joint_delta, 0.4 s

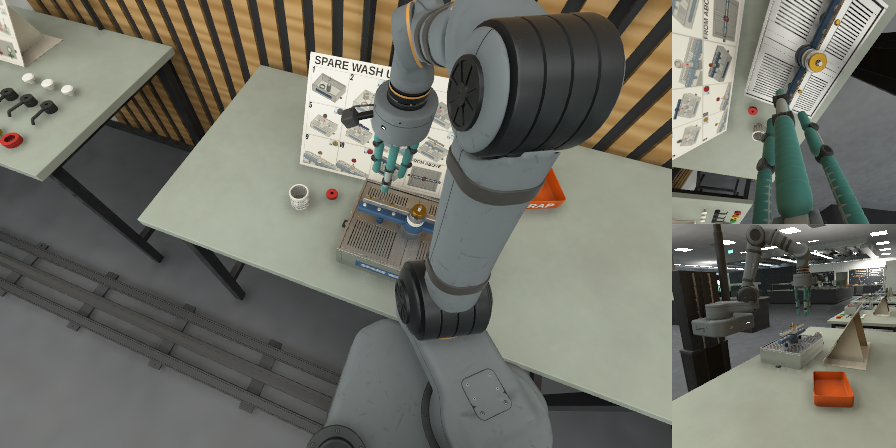R joints -41 14 7 113 -19 70 32, 438 241 1039, 1 1 -100, -41 -91 -1, 46. Torso joints 763. Base. Camera 1 193 1579, 46 17 -87, 35 -94 0

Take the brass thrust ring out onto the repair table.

R556543411629511462473500 B500500500
